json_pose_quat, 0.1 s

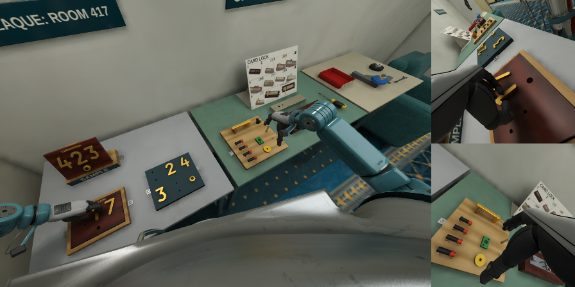R 412 -355 189, 0 0 -100, 100 0 0, 96, tips 15 -12 123, 21 106 124, 4 106 125. L 311 442 32, 0 -1 -100, -32 95 -1, 7, tips 17 -31 106, 18 -63 108, 7 -43 74. Base. Camera 93 -18 676, 55 -14 -82, -25 -97 0
{"right": {"position": [0.412, -0.355, 0.189], "rotation": [0.000, 0.707, 0.707, 0.000], "gripper": 0.096, "thumb": [0.015, -0.012, 0.123], "index": [0.021, 0.106, 0.124], "middle": [0.004, 0.106, 0.125]}, "left": {"position": [0.311, 0.442, 0.032], "rotation": [0.002, -0.163, 0.987, -0.004], "gripper": 0.007, "thumb": [0.017, -0.031, 0.106], "index": [0.018, -0.063, 0.108], "middle": [0.007, -0.043, 0.074]}, "base": [0.000, 0.000, 0.000]}

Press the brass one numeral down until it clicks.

{"left": {"position": [0.310, 0.445, 0.029], "rotation": [-0.002, -0.164, 0.987, 0.001], "gripper": 0.008, "middle": [0.007, -0.044, 0.074]}}
